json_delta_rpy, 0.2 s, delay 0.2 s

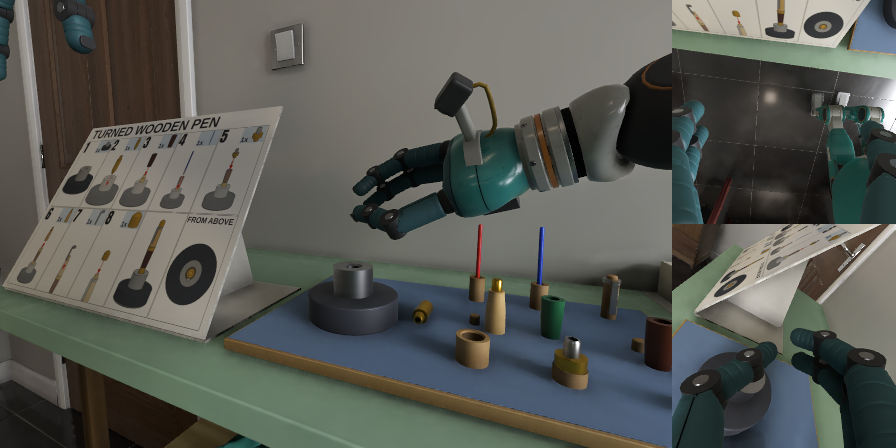R 511 129 922, 23 93 -28, 79 -2 61, 11, tips 0 -14 146, 12 14 147, -12 14 147. L 351 390 1057, 0 0 -100, 0 -100 0, 126, tips 0 75 145, 12 -74 147, -12 -74 147. Head 22 7. Camera 177 34 941, 92 37 -12, 37 -93 0

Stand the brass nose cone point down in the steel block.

{"right": {"position": {"x": -3.5, "y": 5.1, "z": -7.3}, "rotation": {"roll": 3.6, "pitch": 2.8, "yaw": -4.8}}}
